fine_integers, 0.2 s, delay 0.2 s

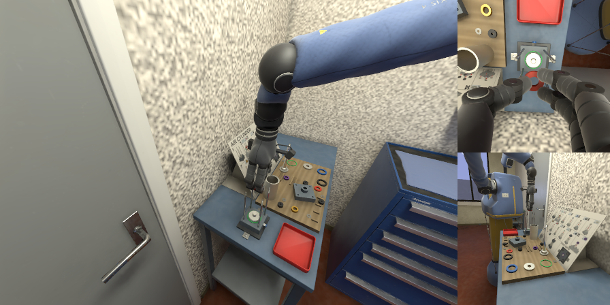R 559 -5 226, -1 0 -100, -93 36 1, 7, tips 0 -14 177, 15 14 179, -15 17 178. Base. Camera 143 14 619, 81 17 -55, 20 -98 0
55857,-492,22640,17763,-25846,-145,718,0,-1427,17667,1517,1419,17872,-1517,1664,17834,0,0,0

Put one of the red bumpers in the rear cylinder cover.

55879,-466,16186,17807,-25808,-158,0,0,1773,15767,1517,-1381,16472,-1517,-1140,16543,-5,1,-1
